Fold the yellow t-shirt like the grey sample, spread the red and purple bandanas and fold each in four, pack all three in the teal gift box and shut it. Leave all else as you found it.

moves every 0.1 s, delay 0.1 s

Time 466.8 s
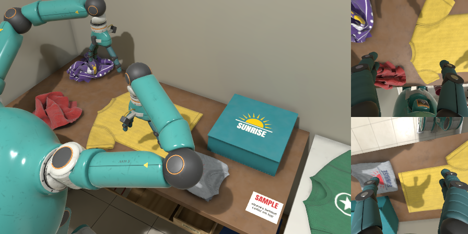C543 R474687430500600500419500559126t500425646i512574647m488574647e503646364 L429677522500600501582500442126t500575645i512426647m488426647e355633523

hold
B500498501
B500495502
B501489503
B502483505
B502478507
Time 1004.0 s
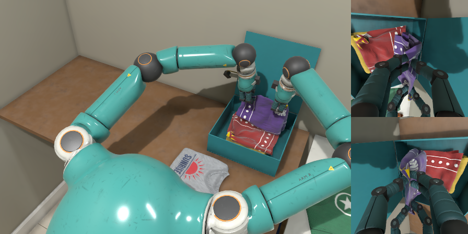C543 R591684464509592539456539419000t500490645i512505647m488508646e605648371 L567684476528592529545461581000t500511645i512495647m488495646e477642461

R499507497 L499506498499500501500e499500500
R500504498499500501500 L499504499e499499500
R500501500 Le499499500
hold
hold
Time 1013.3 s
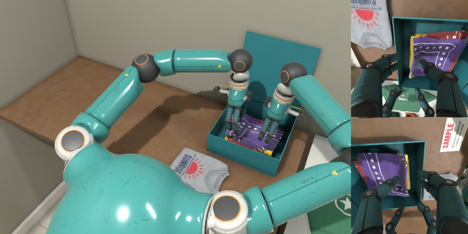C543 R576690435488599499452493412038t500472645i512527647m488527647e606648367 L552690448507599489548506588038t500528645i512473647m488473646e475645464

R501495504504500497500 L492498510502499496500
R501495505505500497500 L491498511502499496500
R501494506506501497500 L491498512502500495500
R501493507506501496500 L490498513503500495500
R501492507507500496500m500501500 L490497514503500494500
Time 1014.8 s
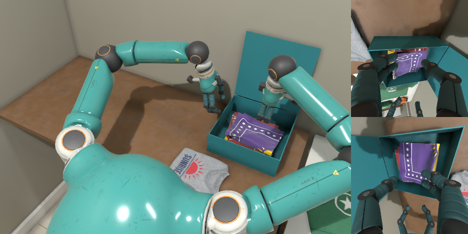C543 R577675450511592537454537419050t500466645i512532647m488533647e604643366 L538686471539592507543475587050t500534645i512467647m488467646e442645478

R498486515510500494500 L501500514504499491500
R498486516510500494500 L503500513505499491500
R498485516510501494500 L505501513505499492500
R498485516511501493500 L506501513504499492500
R498484517513501492500 L506501513504500491500
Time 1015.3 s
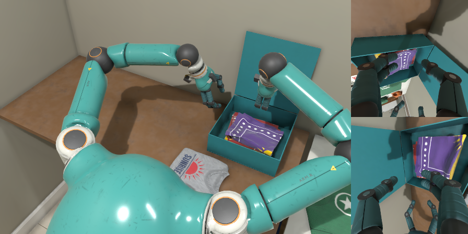C543 R576667459522582553459557429050t500466645i512532647m488533647e602641369 L539685479553583516536461585050t500534645i512467647m488467646e435649480

R497484518514501492500 L506501513505500491500
R496484519514500492500 L506500513505499491500
R495484519513500492500 L506501513504499492500
R495484519513501492500 L507501514504499492500
R495483520513501492500 L507502514504499492500e493507502
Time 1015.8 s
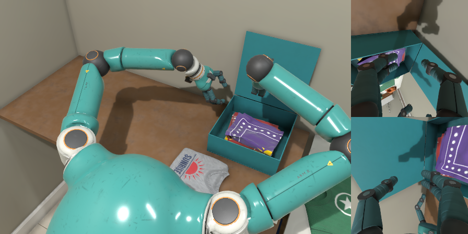C543 R574657469533562571468578446050t500466645i512532647m488533647e601640373 L543686486565572523528449581050t500534645i512467647m488467646e431653482

R495484520513501492500 L506502513504500492500e495505501
R494484519512501493500e493496512 L506501513504500492500
R493484519512500493500 L506502513504499492500
R493483520512500493500 L506501512504499492500
R495486519511501493500 L506503512504499493500
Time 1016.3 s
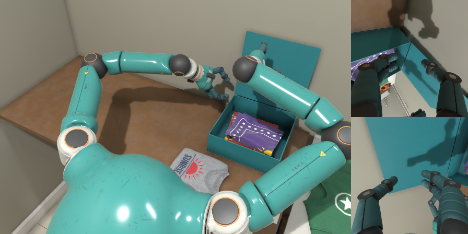C543 R571647480542539582480592467050t500466645i512532647m488533647e597638380 L547686494575560529519439577050t500534645i512467647m488467646e428656482

R495486519510501494500 L507502512504499493500
R494486518510501494500 L506502511503500494500
R494486517509500494500 L505502510503500494500
R494487516509500495500 L505502510503499494500
R495489515508500495500 L505502509503500495500
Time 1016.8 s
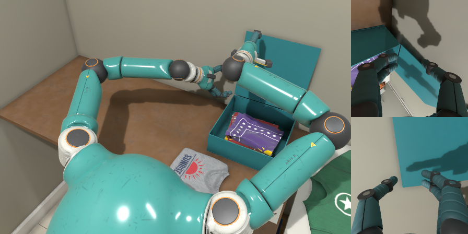C543 R568639491546517587491599485050t500466645i512532647m488533647e593639388 L550687500581548533510432573050t500534645i512467647m488467646e427662483

R496489514507501495500 L505502508502500496500
R496490513507501496500 L504502508502499496500
R496491511506500496500 L503502507502499496500
R498495507504500498500 L502501504
R499498502
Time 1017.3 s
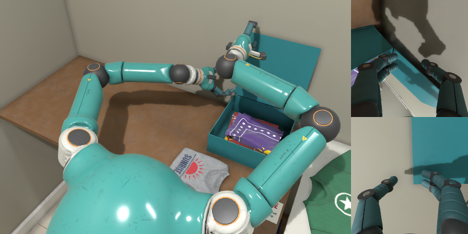C543 R566633498548502588499600499050t500466645i512533647m488533647e589640394 L552688505585540536504429570050t500534645i512467647m488467646e428667484

hold
hold
hold
L502500500501501499500
L505500500
L506500500
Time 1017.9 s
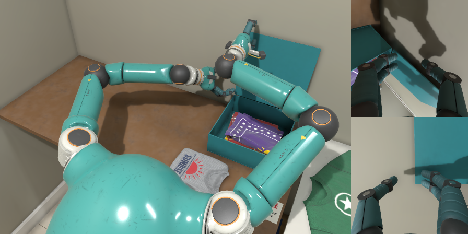C543 R566632499548500588500600500050t500466645i512533647m488533647e589640394 L553688505585538535504428569050t500534645i512467647m488467646e428668484

L506500499500500499500
L506500499
L505501499
L506501499
L506501499
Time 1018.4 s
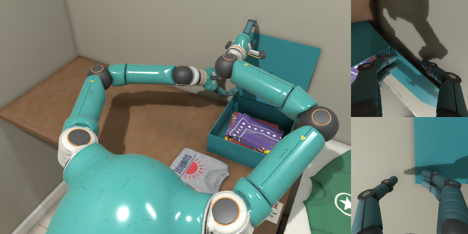C543 R565632499548500588500600500050t500466645i512533647m488533647e589640394 L556688505586537535503428569049t500533645i512467647m488467646e431669484

L506501499t500502501
L506501499t500503501
L506501499e507496499
L506501499t500504501e507495499
L499500501t500505501e500501500
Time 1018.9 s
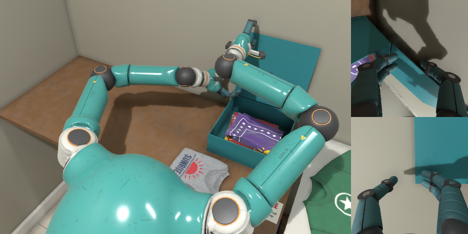C543 R565632499548500588500600500050t500466645i512533647m488533647e589640394 L559688503586537535503428569047t500532645i512467647m488467646e434669484

L497501503t500506501e496506501
Le500501500
Lt500506501
hold
hold
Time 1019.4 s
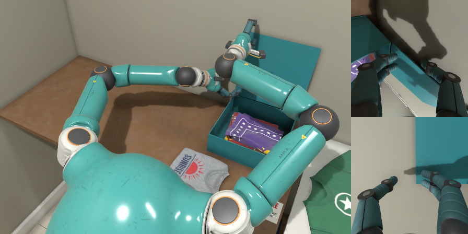C543 R566632499548500588500600500050t500466645i512533647m488533647e589639394 L559688503586537535503428569048t500532645i512467647m488467646e433670484

L501502503t500506501
L500503502499499501500t500506501
L501504501t500507501
L502504501
L504504500
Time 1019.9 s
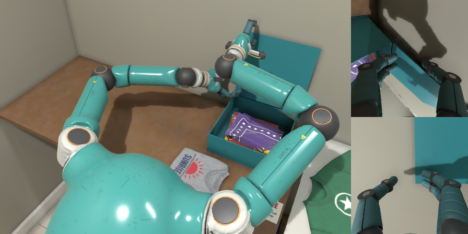C543 R565632499548500588500600500050t500466645i512533647m488533647e589639394 L559688503586537536503428569051t500535646i512467647m488467646e434670484

L506504500
L506503500
L506502499t500504500
L507501499
L506501498
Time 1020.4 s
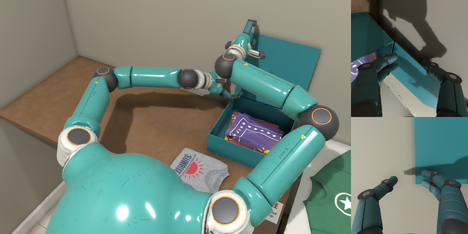C543 R565632499548500588500600500050t500466645i512533647m488533647e589639394 L561689501585538536502428569051t500535645i512467647m488467646e436671484

L504501498t500503501
L503501497
L502500497
L502500497
L501500497t500500501
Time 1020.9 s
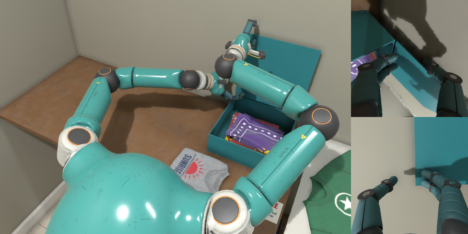C543 R565632499548500588500600500050t500466645i512532647m488533647e589639394 L562690501585538536502428570053t500537646i512467647m488467646e437672484

Ri500501500
Ri500501499 Lt500498500
hold
Lt500496499
hold
Ri500500501 L500499498t500496499
L499498499t500496499
L498497499
